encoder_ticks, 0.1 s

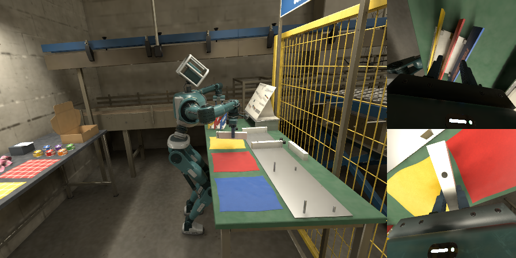R joints 119 75 -112 134 100 -89 -108, 318 -279 104, -1 1 -100, -25 -97 -1, 24. L joints 104 91 -84 131 104 -106 -59, 287 362 154, -1 -1 -100, 98 -18 -1, 42. Torso joints 353. Base. Camera 117 -1523 559, -5 95 -30, 100 3 -7
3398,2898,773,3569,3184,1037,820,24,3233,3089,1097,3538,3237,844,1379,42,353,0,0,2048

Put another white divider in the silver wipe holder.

3399,2897,774,3566,3185,1035,822,0,3233,3089,1097,3538,3236,844,1379,42,353,0,0,2048
